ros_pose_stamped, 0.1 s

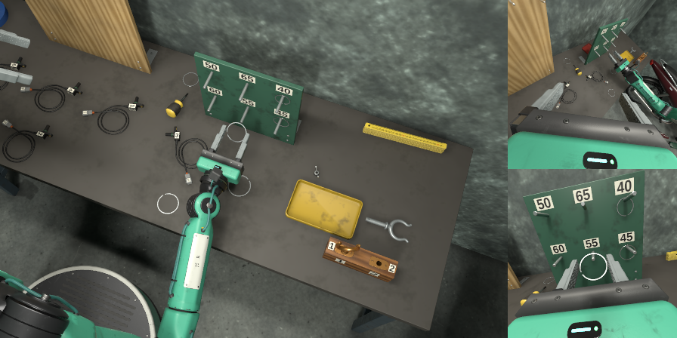R 676 -362 144, 100 0 7, 0 -100 0, 54. L 562 79 393, 38 -67 -64, -76 -62 20, 110. Base. Camera 163 -624 1289, 35 15 -92, 37 -93 0
right_pose: {position: {x: 0.6760, y: -0.3618, z: 0.1441}, orientation: {x: 0.681, y: 0.002, z: 0.733, w: 0.001}}
right_gripper: {position: 0.0543}
left_pose: {position: {x: 0.5621, y: 0.0789, z: 0.3929}, orientation: {x: 0.834, y: -0.352, z: 0.338, w: 0.260}}
left_gripper: {position: 0.1100}
base: {forward: 0.0000, left: 0.0000, turn_left: 0.000}

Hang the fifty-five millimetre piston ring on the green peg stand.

right_pose: {position: {x: 0.6820, y: -0.3623, z: 0.1430}, orientation: {x: 0.681, y: 0.002, z: 0.732, w: 0.001}}
right_gripper: {position: 0.0518}
left_pose: {position: {x: 0.5621, y: 0.0789, z: 0.3929}, orientation: {x: 0.833, y: -0.351, z: 0.338, w: 0.260}}
base: {forward: 0.0001, left: -0.0002, turn_left: 0.000}
